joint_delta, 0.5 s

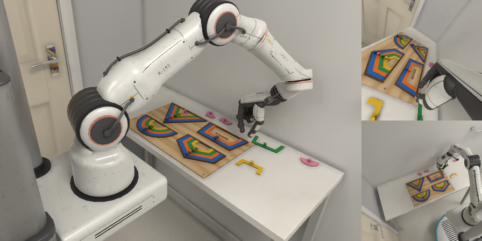R joints 16 51 76 -116 -82 86, 668 -33 64, -6 3 -100, 12 99 2, 6, tips 21 47 176, 22 86 178, 9 62 105, -14 57 94, -30 55 85. Torso joints 551. Base. Camera -235 -553 690, 62 60 -51, 71 -70 3

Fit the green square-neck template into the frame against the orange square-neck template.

R537594340496422497499t500500500i499500500m500500500l500500500 B500500500
